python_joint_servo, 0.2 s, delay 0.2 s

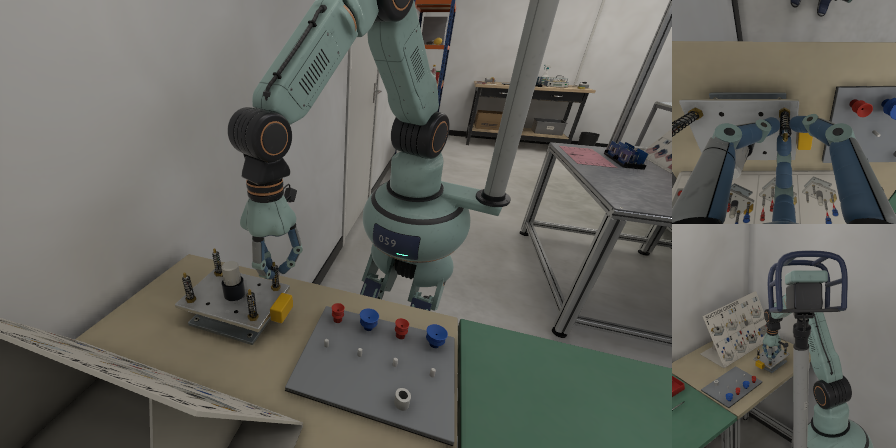R joints 9 26 100 2 46 -85, 482 -77 100, -1 1 -100, 26 96 1, 14, tips 0 -14 145, 14 8 146, -12 7 146. Torso joints 278. Base. Camera 839 289 469, -74 -47 -48, -55 84 2
arm.servo_j([0.158, 0.454, 1.751, 0.039, 0.810, -1.488])
arm.gripper.move(0.014)
arm.move_thumb(0.000, -0.014, 0.145)
arm.move_index(0.014, 0.008, 0.146)
arm.move_middle(-0.012, 0.007, 0.146)
torso.move(0.278)
base.move(0.000, 0.000, 0.000)

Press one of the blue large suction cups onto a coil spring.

arm.servo_j([0.122, 0.378, 1.754, 0.030, 0.882, -1.445])
arm.gripper.move(0.036)
arm.move_thumb(0.000, -0.028, 0.147)
arm.move_index(0.025, 0.014, 0.147)
arm.move_middle(-0.024, 0.014, 0.147)
